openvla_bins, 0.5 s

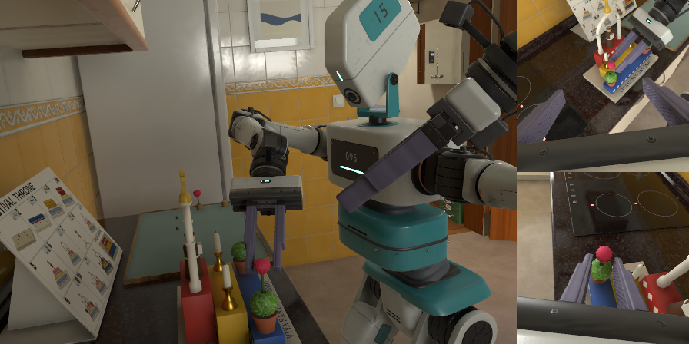R 8 150 685, -5 78 -62, -99 4 13, 34. L 136 14 526, -62 59 51, 48 -23 85, 128. Base. Camera 450, -8 -97 -22

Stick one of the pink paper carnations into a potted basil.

129 126 135 133 128 127 41 128 128 128 128 128 128 255 128 128 128
